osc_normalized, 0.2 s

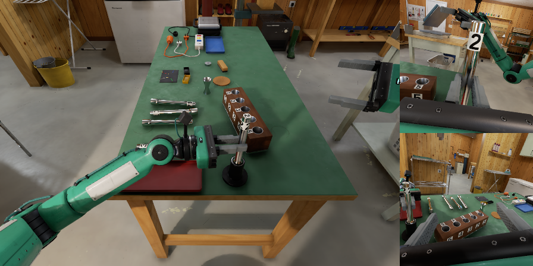R 636 -289 284, 38 92 -11, 87 -32 37, 110. L 509 -55 156, 22 -98 0, -98 -22 -1, 19. Camera 136 9 557, 70 9 -71, 12 -99 0

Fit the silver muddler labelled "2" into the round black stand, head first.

[0.000, 0.000, 0.000, 0.000, 0.000, 0.000, -1.00, 0.001, 0.004, -0.117, 0.000, 0.000, 0.000, 1.00]
